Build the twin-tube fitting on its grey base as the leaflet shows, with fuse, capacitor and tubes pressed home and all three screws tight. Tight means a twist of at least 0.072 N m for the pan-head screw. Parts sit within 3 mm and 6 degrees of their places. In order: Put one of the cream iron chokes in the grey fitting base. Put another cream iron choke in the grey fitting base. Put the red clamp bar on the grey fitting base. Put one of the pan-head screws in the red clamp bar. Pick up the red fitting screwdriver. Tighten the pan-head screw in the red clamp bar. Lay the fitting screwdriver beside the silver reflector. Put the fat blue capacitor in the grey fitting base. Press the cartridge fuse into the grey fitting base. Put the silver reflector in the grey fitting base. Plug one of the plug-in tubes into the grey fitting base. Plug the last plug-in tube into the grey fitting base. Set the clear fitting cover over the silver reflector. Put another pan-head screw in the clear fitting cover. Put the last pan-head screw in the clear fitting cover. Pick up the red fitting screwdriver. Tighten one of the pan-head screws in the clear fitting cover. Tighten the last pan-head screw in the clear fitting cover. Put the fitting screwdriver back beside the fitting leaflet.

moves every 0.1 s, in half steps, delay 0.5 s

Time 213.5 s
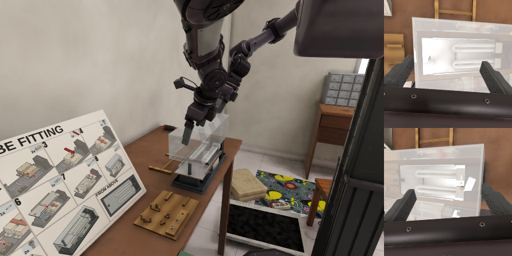C520 R522565464457589482528532591105e598479533 L501566418480591535546477586106e504478321

hold
hold
hold
R504514491 L511514506
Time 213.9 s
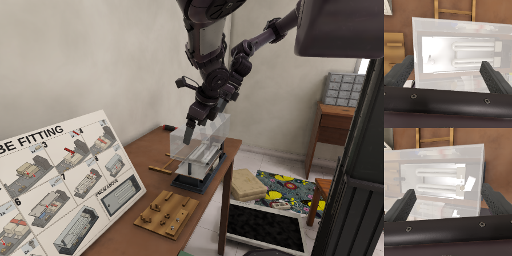C520 R524564463456588482528532591105e599479533 L503565417479591536547477586106e504478320

R504534491 L511534508
R502544490 L507544508
R498546491 L505546507
R498546491 L507548508
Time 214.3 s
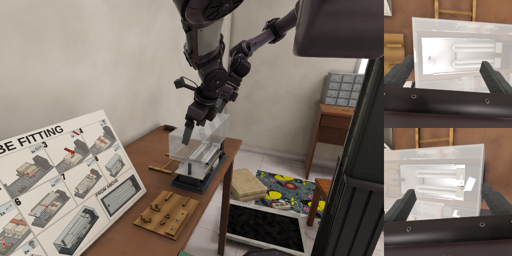C520 R523564463457588482528532591105e599479533 L502565417479591535547477586106e504478320

R500546490 L509546508
R502542490 L509542506
R500536490 L509536506
R500520490 L507520508
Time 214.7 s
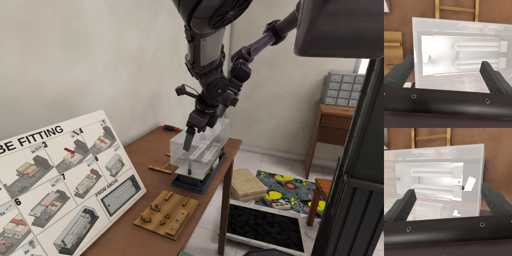C520 R524573463457588482528532591105e598483532 L503574417479591536547477586106e505482322

hold
hold
hold
R498502489 L507502506
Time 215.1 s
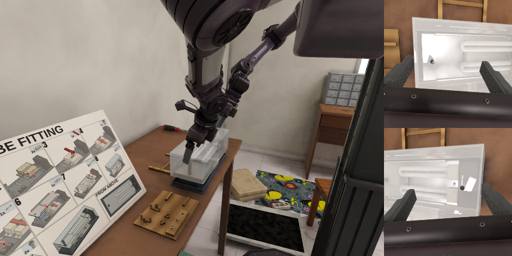C520 R524583463457588482528532591105e597488530 L503584417479591536547477586105e506487324

R498510489 L507510506
R498514489496498501500 L507514508
R498514489 L507514508
R500514490 L507514508
R500512490 L507512508
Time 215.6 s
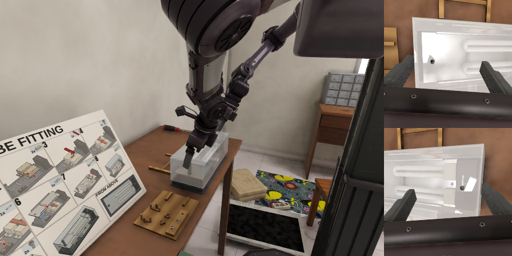C520 R524585463457588482528532591105e597488529 L503586417479591536547477586105e506487324

hold
hold
L507502508
R500502490496498501500
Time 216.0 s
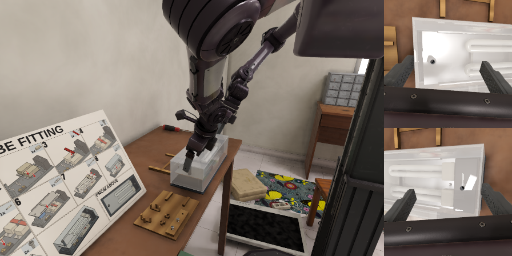C520 R524589463457588482528532591105e596490528 L503590417479591536547477586105e506489325

hold
L507502506
R503500496 L504500501
R505498503 L501498494
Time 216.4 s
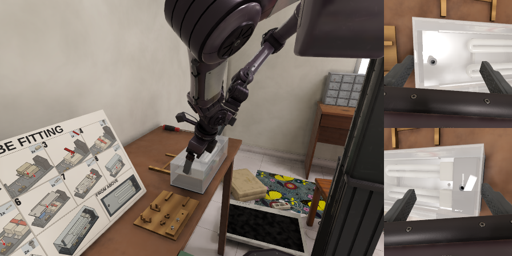C520 R524590463457588482527532591105e596491528 L503591417479591536547477586105e506489325

R508490510 L499492487
R510482512 L495484483
R508486510 L499486487
hold
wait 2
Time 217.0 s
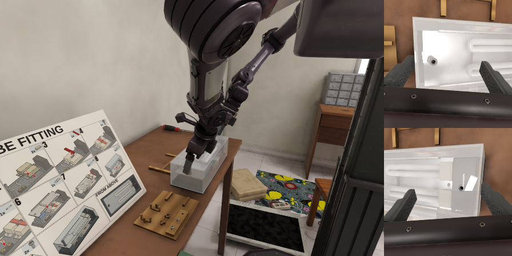C520 R524591463456588481527533591104e597490528 L503591417480591536547476585104e506489325

R513478517504498501500 L497484485501494496500
R531460539508496500500 L492472470500486492460
R549462559514496501500e548452522 L493478464498478489460
R562472572520494500500 L495492464499472487460
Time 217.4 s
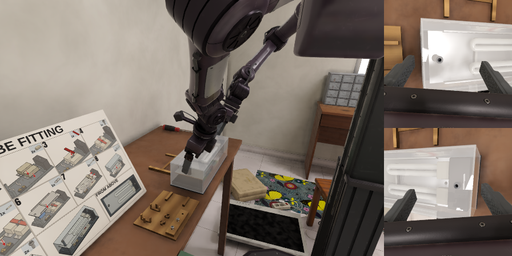C520 R525588465456588480526534590104e599488530 L502589414480591537547476585104e507487322

R567480579522492501500 L495500466497470485460e500488492
R569486582523492499500 L495502466497468485460
R569488582523494499500 L493504466497468485460
R566488577521494498500 L495506464497468485462
